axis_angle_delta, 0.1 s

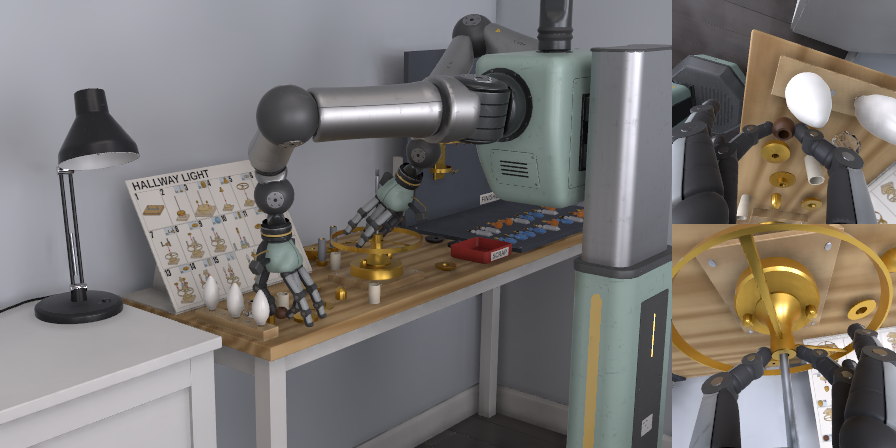R 503 -25 115, 52 4 -85, 3 100 7, 26, tips 0 -23 145, 23 78 145, 0 21 146, -23 78 145. L 425 368 43, 2 -8 -100, 98 20 1, 21, tips 0 20 145, 23 -78 145, 0 -19 146, -23 -79 145. Base. Camera -854 1641 630, 65 -73 -23, -75 -66 0

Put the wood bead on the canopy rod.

right position: 0.0 0.0 0.7; gripper: 2.7; thumb: 0.0 0.0 0.0; index: 0.0 0.0 0.0; middle: 0.0 0.0 0.0; ring: 0.0 0.1 0.0
left position: -1.1 -2.2 4.5; rotation: -0.15 -0.01 -0.99 0.6; gripper: 0.6; thumb: 0.0 -1.0 -0.3; index: 0.0 0.0 0.0; middle: 0.0 1.5 -0.5; ring: 0.0 -0.1 0.0
base: 0.0 0.0 0.0
